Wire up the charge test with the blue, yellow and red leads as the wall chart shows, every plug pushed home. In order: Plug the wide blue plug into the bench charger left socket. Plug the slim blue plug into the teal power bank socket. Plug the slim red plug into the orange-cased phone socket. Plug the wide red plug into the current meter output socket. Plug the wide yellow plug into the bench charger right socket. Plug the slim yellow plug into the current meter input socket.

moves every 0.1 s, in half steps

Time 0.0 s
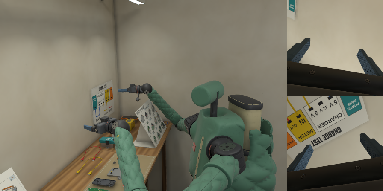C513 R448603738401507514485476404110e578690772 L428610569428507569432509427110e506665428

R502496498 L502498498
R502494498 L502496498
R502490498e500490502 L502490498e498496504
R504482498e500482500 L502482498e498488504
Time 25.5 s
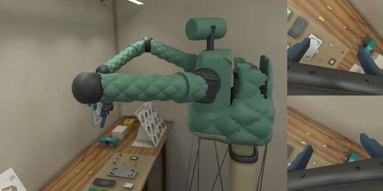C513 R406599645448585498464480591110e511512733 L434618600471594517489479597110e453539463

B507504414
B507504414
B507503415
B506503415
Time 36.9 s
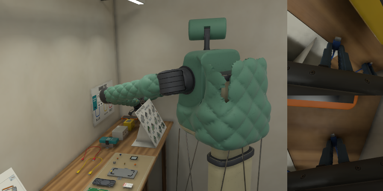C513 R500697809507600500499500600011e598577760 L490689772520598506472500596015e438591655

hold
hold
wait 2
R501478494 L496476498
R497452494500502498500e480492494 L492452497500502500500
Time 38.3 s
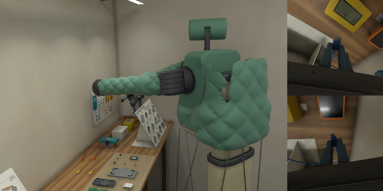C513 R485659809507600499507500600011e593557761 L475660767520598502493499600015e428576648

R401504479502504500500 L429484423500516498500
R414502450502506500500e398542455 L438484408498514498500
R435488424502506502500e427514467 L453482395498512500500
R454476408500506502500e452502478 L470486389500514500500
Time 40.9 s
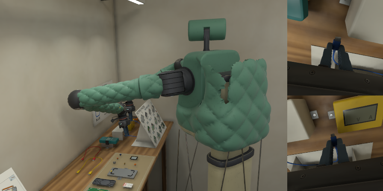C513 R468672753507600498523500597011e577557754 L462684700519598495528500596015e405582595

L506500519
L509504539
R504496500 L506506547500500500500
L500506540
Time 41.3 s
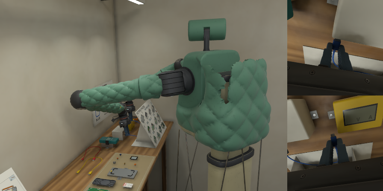C513 R468672753507600498523500597011e577557754 L463686707520598494528500596015e406584601

L498500524
L495496508
L496496502
L496496502
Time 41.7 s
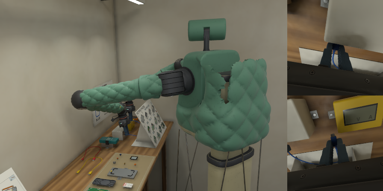C513 R468672753507600498523500597011e577557754 L461686710520598495528499596015e407584603

L496496502
L496496502
L494496501
L492496503
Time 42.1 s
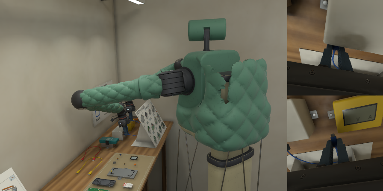C513 R468672753507600498523500597011e577557754 L461686710520598495528500596015e407585603

L490496503
L490496503
hold
L492498503
hold
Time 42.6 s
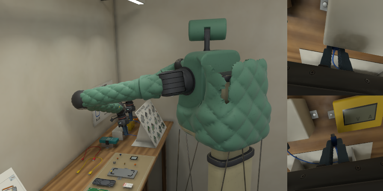C513 R468672753507600498523500597011e577557754 L460686710521598494528500596015e407585603

hold
hold
L490496503
L488496503
L488496503
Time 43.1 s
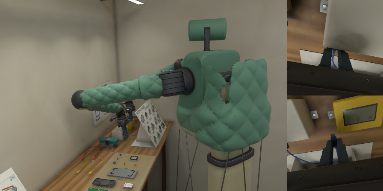C513 R468672753507600498523500597011e577557754 L459686710521598494528500596015e407585603

L492496503
L490496503
hold
L494496501
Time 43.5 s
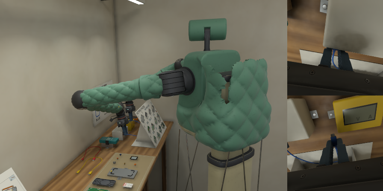C513 R468672753507600498523500597011e577557754 L459686710521598494528500596015e407585603

L498496500
L502496500
L504496498
hold
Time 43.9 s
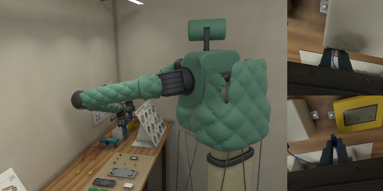C513 R467672753507600498523500597011e577557754 L459686710520598495528500596015e407585603

L504496498
hold
hold
L504496498500500500510
hold
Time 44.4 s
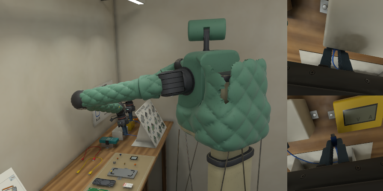C513 R468672753507600498523500597011e577557754 L459686710520598495528499596021e407584603

hold
hold
L502494498
R503498492500496502500 L500478500
R502496482500492502500 L500458498
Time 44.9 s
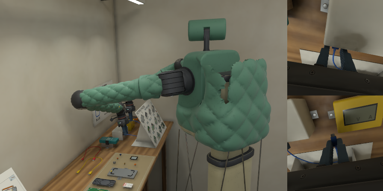C513 R468672753507600498522500598011e577557754 L459685710520598495528499596025e407584602

R501496468498492502500 L507434485500500498500e493474491
R500498454498496502500 L517424463
R497500442500500502500 L519420447500502498500
R494500435500504500500e469512485 L508424438498506498500
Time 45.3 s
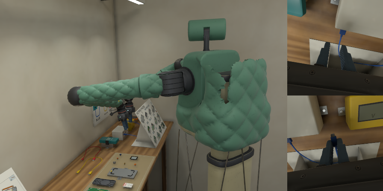C513 R467673744505600498519501598011e576557753 L461671704521598495528499596025e404577595

R490500433500506498500e460510480 L468434449498510500500
R486500432500510498500e456512476 L437448462500512502500e498484482
R487504423502510498500e454514474 L440466452500510504500e491486449
R488506413500508498500e454516474 L468478431e492494437
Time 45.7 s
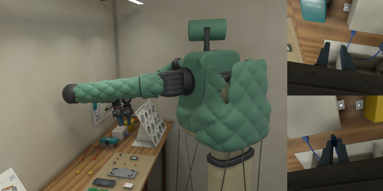C513 R464674730507600498525500597011e570556750 L452660694519598493535499594025e401571583

R486502404500504500500e452514472 L494488411500494502500e493496423
R486504404500502502500e454518472 L513502401498484500500e495500419
R484500410e456518472 L521506397498484500500e499502422
R482500412500500504500e455518470 L525504396498488500500e501502418
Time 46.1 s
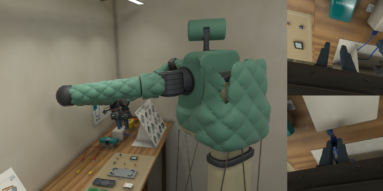C513 R461675713506600498526500596011e562555745 L452660677519598495529500596025e400569564

R484506414e455522468 L527502398e505504420
R486514414e453526466 L527502400500502498500e507500418
R491526423e453534468 L525516402
R494536437 L522530410498502500500
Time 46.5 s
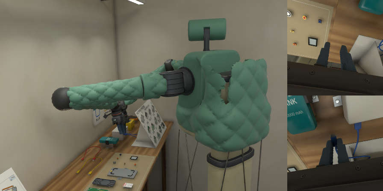C513 R457678693505600498526500596011e554557739 L457662654520598495527499596025e402569545

R497538462500502502500 L516536429
R500530482 L510532453
R502516496 L504520476
hold
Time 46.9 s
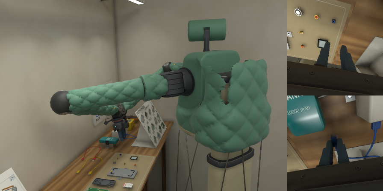C513 R456685688504600498527501596011e551562737 L459669643520598494527500596025e403571537

L502498498
hold
hold
hold
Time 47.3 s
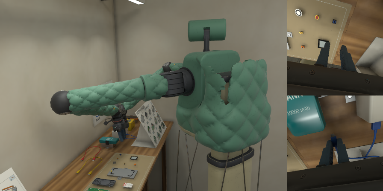C513 R456685688504600498527501596011e551562737 L459669643520598494527500596025e403571537

hold
R502496498
hold
hold
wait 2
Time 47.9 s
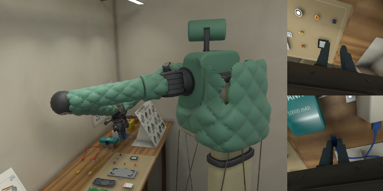C513 R456685688504600498527501596011e551562737 L459669643520598494527500596025e403571537

R499500486
R495502471500500498500
R490504457e465518469
R488504455500500498500
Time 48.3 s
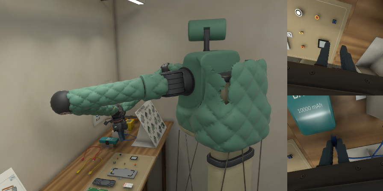C513 R454686682506600498527500596011e547563734 L459669643520598494527500596025e403571537

R487502465
R488502479
R491498493
R496498500
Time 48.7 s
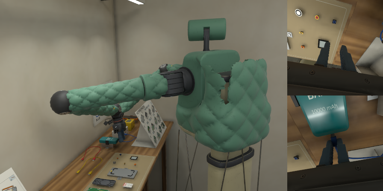C513 R452687678506600498527500596011e544564731 L459669643520598494527500596025e403571537

R498496502
R496496500
R496496500
R496498502
